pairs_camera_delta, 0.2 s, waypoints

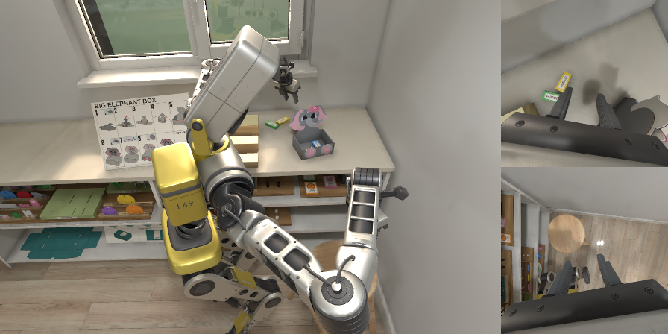R 311 172 840, 25 67 70, 34 62 -71, 46. L 193 -320 1465, 31 47 83, 77 39 -51, 45. Base. Camera 923, -5 -74 -67

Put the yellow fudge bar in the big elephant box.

R: position x=+0 y=+0 z=+0 | L: position x=-29 y=+25 z=+86 rotation rx=+2.3 ry=+8.8 rz=+6.5 | base forward=+0 left=+0 turn_left=+0.0
